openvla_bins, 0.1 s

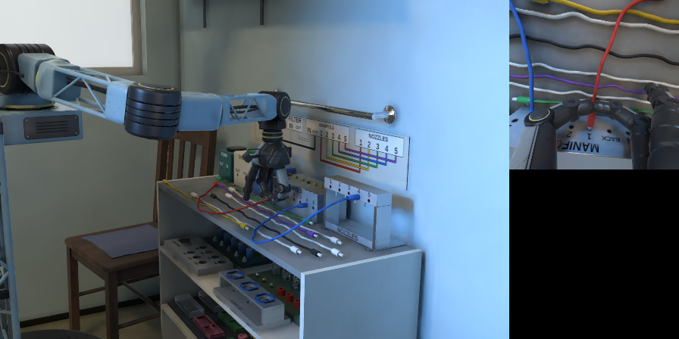R 52 89 1746, 0 98 21, -55 -17 82, 0, tips 0 -11 158, 30 94 177, 0 7 160, -30 95 176. Camera 491, 0 -98 -21

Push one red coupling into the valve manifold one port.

129 129 129 128 128 128 1 128 128 128 128 128 128 128 128 128 128 128 128
